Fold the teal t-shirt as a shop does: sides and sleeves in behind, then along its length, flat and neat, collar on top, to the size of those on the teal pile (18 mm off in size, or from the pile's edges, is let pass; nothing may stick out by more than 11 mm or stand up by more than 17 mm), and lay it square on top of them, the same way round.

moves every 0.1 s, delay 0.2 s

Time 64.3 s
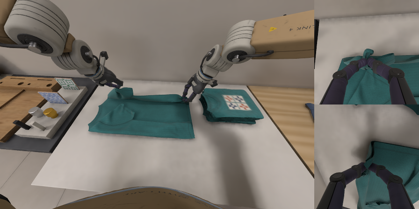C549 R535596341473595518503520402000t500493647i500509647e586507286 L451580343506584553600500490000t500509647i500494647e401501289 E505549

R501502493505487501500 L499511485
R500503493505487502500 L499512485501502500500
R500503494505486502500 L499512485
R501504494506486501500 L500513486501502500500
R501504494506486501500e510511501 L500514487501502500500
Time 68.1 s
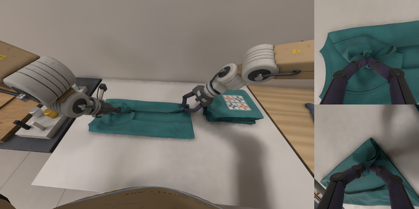C549 R535602330457588519557543430000t500493647i500509647e602513283 L450599322510584553598500482000t500509647i500494647e400509293 E505549

hold
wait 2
L500498497499500501500
L500498496498500501500
R500498498 L500498495498500500500
L500498495498500500500
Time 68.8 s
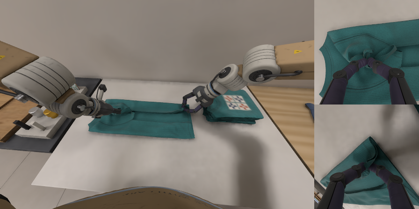C549 R535602329457588519557543430000t500493647i500509647e603513283 L449599321509585552598500482000t500509647i500494647e400509293 E505549

L500499495497500501500
R501498498 L500499495497500501500
L500498495498500500500
L500498496498500500500
L500499497
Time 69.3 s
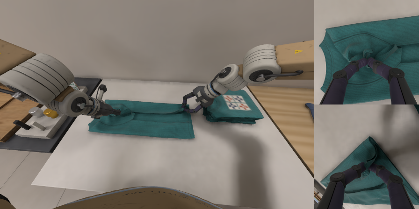C549 R535602329457588519557543430000t500493647i500509647e603513282 L449599319508587548598500482000t500509647i500494647e400508293 E505549

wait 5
Rt500510494i500484492 Lt500479487i500530480
Rt500497498i500498497 Lt500498495i500506493
Rt500487499i500510499 Lt500514499i500484499
Rt500486500i500514500 Lt500518500i500479500
Rt500487501i500514501 Lt500518502i500477502
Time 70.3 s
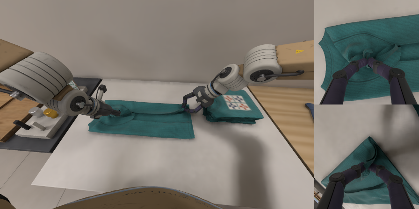C549 R535601329457588519557543430001t500491646i500509647e603513282 L449599318508588546598500482000t500510646i500494647e400508292 E505549

Rt500495500i500507500 Lt500508501i500488501
Ri500502500 Lt500501500i500496500
hold
Li500501500
hold
hold
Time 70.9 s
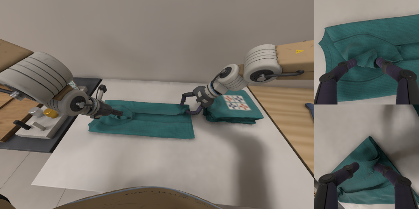C549 R535601329457588519557543430028t500477646i500522646e603513282 L449599318508588546598500482037t500527646i500474646e400508292 E505549

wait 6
R500500499498500497500 L500496499t500495500i500505500
R499502499495499494500 L501494500499499500500
R499502499493499492500 L501492500498499500500t500495500i500505500
R500503498492500490500 L501492501498499500500t500496500i500505500
R501503496492500489500 L501492503498499500500t500496499i500505499
R502502495491499488500 L502492505497498501500t500489496i500517494
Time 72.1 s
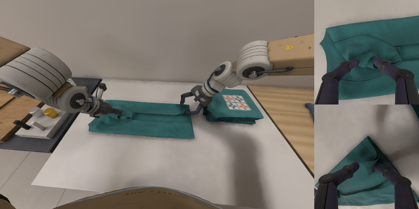C549 R535603329463592512560534428028t500477646i500522646e597512285 L449597318508589545599500483027t500522646i500478646e399506292 E505549

R503501494490499487500 L502493507497498501500t500497499i500505499
R504499493490499487500e465502508 L502494507497499500500t500492498i500512496e501497499
R505498493489499487500e463507508 L503495508497499500500t500505502i500492503
R505497492489499486500 L503496509497498500500t500505502
R505497492490500487500 L503498509497498500500
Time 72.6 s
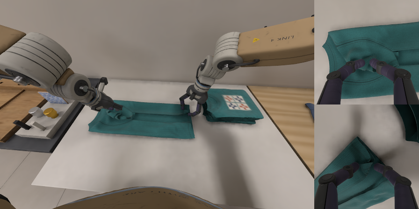C549 R537604326485599495566507425028t500477646i500522646e580510289 L450594322506591540599500486008t500514644i500490644e400504290 E505549

R505496492491500489500e461509502 L503498509497499501500
R506498491495499493500e481509502 L503499509498499501500
R507499490 L503500509498498500500
R507500490 L503501507497498500500
R507499491 L503501507
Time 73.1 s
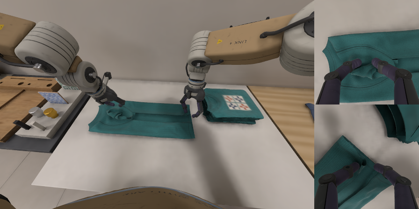C549 R540603322505598479565481427028t500477646i500522646e564513290 L452593327504593535599500489020t500518646i500482646e402504292 E505549

R506499492 L502501506498499501500
R506499492 L502501506498499501500
R505499493 L502502504498499500500
R504499495 L501502503499499500500
R502499496
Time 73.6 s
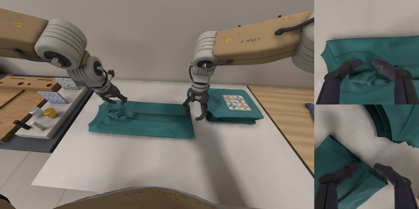C549 R543603318506598479565480427028t500477646i500522646e569511290 L452595331503595531600500491020t500518646i500482646e405506294 E505549

hold
L501498499
hold
L501499499
R501497499500501500500 L500501498
R501496499500502501500 L500503498499499500500
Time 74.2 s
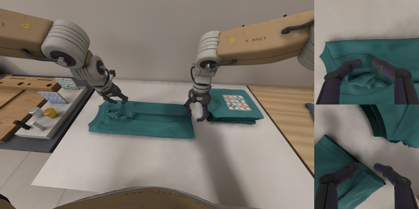C549 R544603317506598479565480427028t500477646i500522646e571511290 L453596333502595530600500492020t500518646i500482646e406507294 E505549

R500495499501503501500 L500505498
R500494498501503500500 L500506497499499500500
R500493498501503500500 L500506496499498500500
R500493498501503501500 L500507495498498500500
R500493498502503501500 L500507494
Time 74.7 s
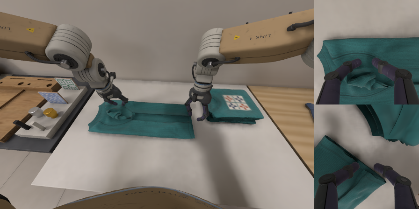C549 R544602317504598479563481424028t500477646i500522646e572510289 L452598332502596528600500493020t500518646i500482646e406508295 E505549

R500493498502503501500 L499506493499499500500
R499493498501504501500 L499504490498498500500
R499493498501504501500 L500503489498498500500
R499492498501504501500 L500502488498498500500
R499492498502504501500 L500500488498498500500
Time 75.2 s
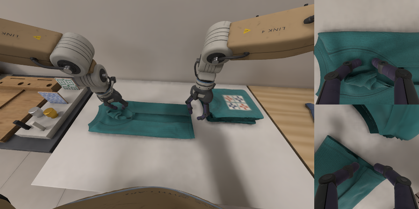C549 R543598317501598482558484420028t500477646i500522646e575508288 L452602329501597525600500496020t500518646i500482646e406510296 E505549

R498492498502505501500 L499500487498498500500
R498492497501505501500 L500499487498498500500
R497492497501504501500 L500499487498498500500
R497492497502504501500 L500499487498498501500
R497492497502504501500 L500499488498498501500
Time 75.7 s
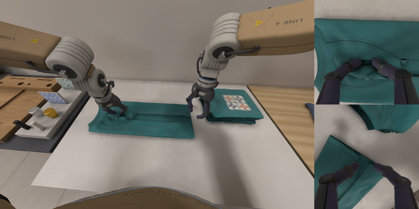C549 R542595316498599485551488415028t500477646i500522646e578506287 L451603323501598522600499500020t500518646i500482646e405510296 E505549

R498492497502505501500 L500499488498499500500
R497492497502505501500 L499499488498499500500e500497499
R496492497501504501500 L499499489498498500500
R497493497501504501500 L500499489
R496493497502505501500 L500499489499498500500
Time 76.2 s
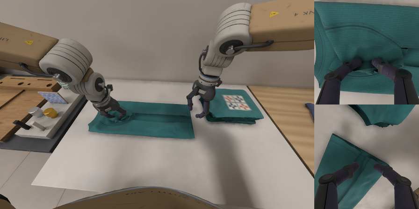C549 R540591315496599489544492411028t500477646i500522646e581504286 L451604316499598519600500503020t500518646i500482646e405509296 E505549

R496493497502504501500 L500498491499498500500
R496494497501504501500 L500498492498499500500
R496494497501504501500 L500499492
R497494496502504501500 L500498493499499500500
R497494496502504501500 L500493495
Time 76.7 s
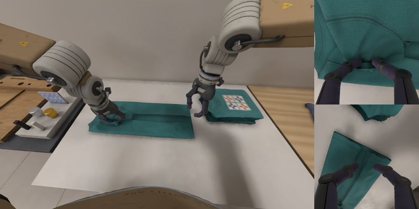C549 R538588315493599492537495407028t500477646i500522646e583503285 L451604312499599516600500506020t500518646i500482646e405509295 E505549

R496494497501504500500 L500488497
R496495497501503500500 L500484498
R496495497501503501500 L500481499
R497495497501503501500 L499480500
R498496497501503501500 L499480501
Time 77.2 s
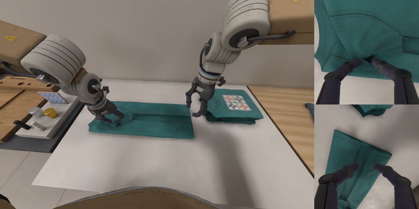C549 R536586314492600495530498405028t500477646i500522646e584502284 L451600310499599515600500507020t500519646i500482646e404506294 E505549

R498496497501502501500 L499482502
R498497498501502500500 L499486502
R499498499 L499492501
hold
hold
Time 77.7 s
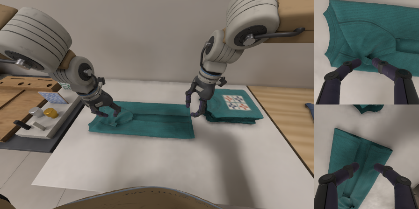C549 R534584313491600497525500403028t500477646i500522646e585501284 L450590311499599515600500507020t500519646i500482646e402501290 E505549

hold
R500496498 L501496499
R500489498e501498503 L500489499e498501505
R500483499e502494504 L500483499e497501508
R500483499e501492504 L501483499e498499507
R501487499e500495503 L501487498e500500506
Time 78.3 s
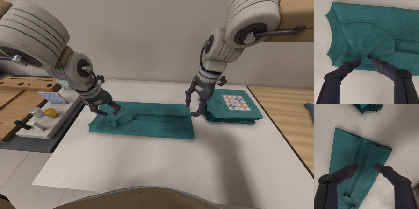C549 R534583313491600498525500403028t500477646i500522646e585502284 L450589311499599515600500507020t500519646i500482646e401502290 E505549

R501494499 Le500503504
hold
R500498498 L500498499
R500495498 L500496499
R501495498e500499501 L500495499e501498501
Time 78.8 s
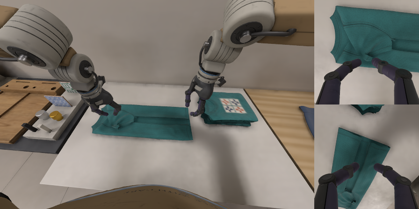C549 R534584314491600497525500403028t500477646i500522646e585505286 L450590312499599515600500507020t500519646i500482646e401508293 E505549

R501495499e500499502 L501494499e501498502
R500495499e500498501 L501495499
R500495499e499497500 L501495499
R501494499e499496500 L500494498
R501494499e500498501 L500493498
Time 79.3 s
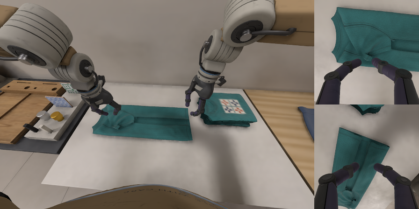C549 R534584314491600497525500403028t500477646i500522646e585506286 L450590312499599515600500507020t500519646i500482646e401509294 E505549

R500495498e500499501 L501494499e501500502
R500495498e499498501 L501495499e501502503
R501495499 L500495499
R501495499 L500495499
Re499499501 L500496499e501500502
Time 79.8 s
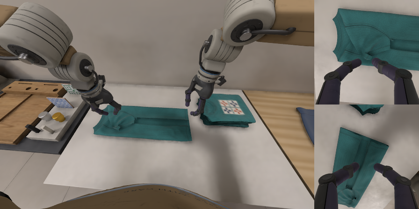C549 R534584314491600497525500403028t500477646i500522646e585506287 L450590313499599515600500507020t500519646i500482646e400510294 E505549

R500497499
L501498499
hold
hold
hold
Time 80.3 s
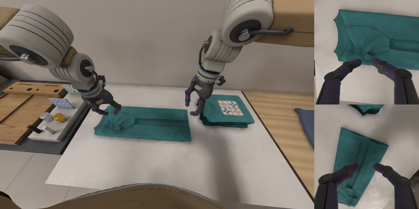C549 R534584315491600497525500403028t500477646i500522646e585507287 L450590313499599515600500507020t500519646i500482646e400511295 E505549

B500501503
B501503512
B503506525
L499499499 B504510539
B504513551
B505516560
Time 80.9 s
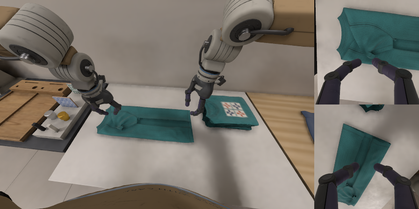C549 R534584315490600498525500403028t500477646i500522646e584507287 L450590313499599515600500507020t500519646i500482646e400511295 E505549

B505518567
B505519573
B506519574
B506519574
B505519572
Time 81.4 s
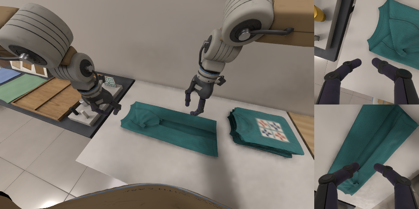C549 R534584314491600497525500403028t500477646i500522646e585507287 L450590313499599515600500507020t500519646i500482646e400511294 E505549

B505518567
B505515558
B504512547
B503509535
B502506522
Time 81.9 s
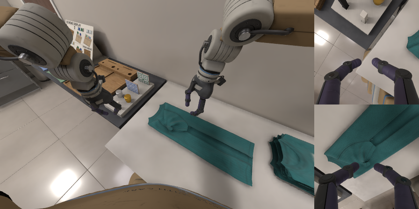C549 R534584314491600497525500403028t500477646i500522646e586507287 L450590313499599515600500507020t500519646i500482646e401511294 E505549

B501503510
hold
hold
R501499501500499500500t500494500i500506500 L504499498500497499500t500507500i500493500 B500500500
R500499504501498499500t500489500i500511500e493496500 L507499498499493498500t500515500i500485500e505496501
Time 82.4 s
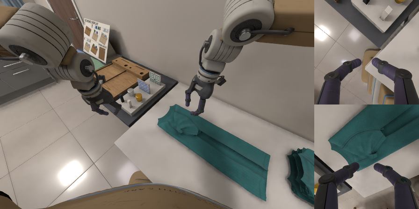C549 R534584315491600497525500403028t500477646i500522646e585507287 L450590313499599515600500507020t500519646i500482646e401511295 E505549

R500499505501497498500e491493499 L509499499499491497500e508492499
R501499505501497499500e491494499 L510498498500490497500e508490498
R501500506501497499500e492496499 L511499497499489497500i500496500e509491499
R501500507502497498500e490496500 L512499498499489497500e510491499
R501500508502497498500e489496500 L513499498499488497500e510491499
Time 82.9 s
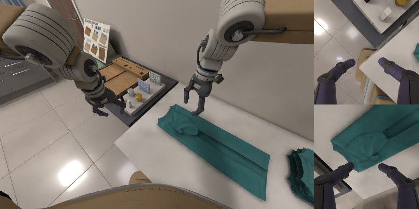C549 R534584317493600498529500404049t500467646i500532647e582504286 L454590313501599514598496520048t500533646i500469646e403507294 E505549

R501500508502497498500e489496500 L513498498499487496500e510491499
R501500509502496498500e489498501 L514498498499486496500e509492499
R500500509502496499500 L514499498499486496500e509496501
R500501509501496498500 L515500498499485495500
R500502509501496498500 L516500498498484495500
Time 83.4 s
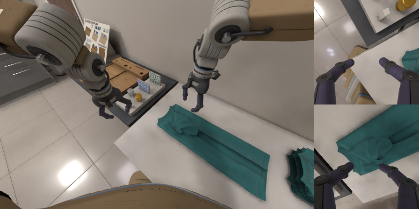C549 R534585322496600500535501406050t500466646i500533647e577502286 L460590312504599513590491543050t500533646i500467646e408502294 E505549

R500502510502496498500 L516500499498484495500
R500502510503496498500 L516500499499484495500
R500503510502495497500 L516500498499483495500
R500503509502495497500 L517500499499483495500
R499504510502495498500 L518501499499483495500
